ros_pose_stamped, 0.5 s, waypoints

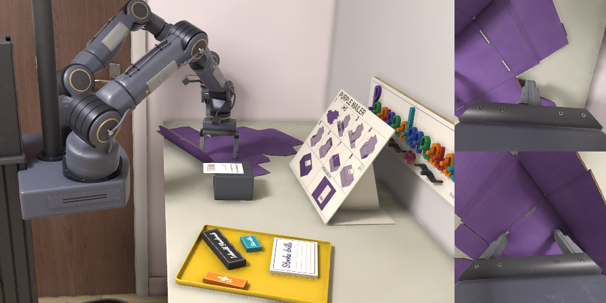R 513 63 865, 0 0 -100, -91 42 0, 100. L 567 310 912, 1 -6 -100, 43 90 -5, 0. Base. Camera -140 -1544 1518, 37 86 -35, 93 -38 4
right_pose: {position: {x: 0.5129, y: 0.0633, z: 0.8649}, orientation: {x: -0.537, y: 0.844, z: 0.001, w: 0.003}}
right_gripper: {position: 0.1001}
left_pose: {position: {x: 0.5674, y: 0.3098, z: 0.9124}, orientation: {x: 0.219, y: 0.975, z: -0.030, w: 0.014}}
left_gripper: {position: 0.0000}
base: {forward: 0.0000, left: 0.0000, turn_left: 0.000}

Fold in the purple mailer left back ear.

right_pose: {position: {x: 0.5111, y: 0.0632, z: 0.8503}, orientation: {x: -0.539, y: 0.843, z: 0.001, w: 0.002}}
right_gripper: {position: 0.1003}
left_pose: {position: {x: 0.5944, y: 0.2386, z: 0.8990}, orientation: {x: 0.060, y: 0.998, z: 0.001, w: -0.001}}
base: {forward: -0.0001, left: -0.0001, turn_left: 0.001}
